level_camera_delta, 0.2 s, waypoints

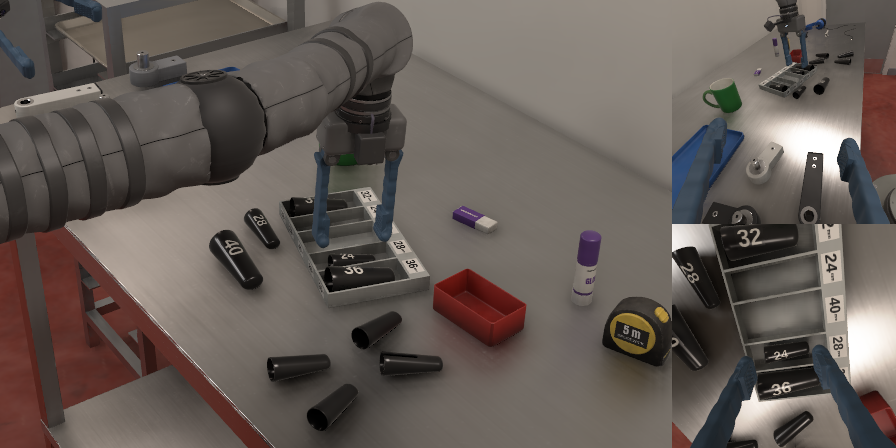R 25 756 1183, -6 100 -2, 96 7 29, 64. L -388 632 1489, 81 37 -46, -57 29 -77, 124. Camera 1668, 0 53 85, 100 -1 0

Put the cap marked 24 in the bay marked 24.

R502513501500499500500 L500500500
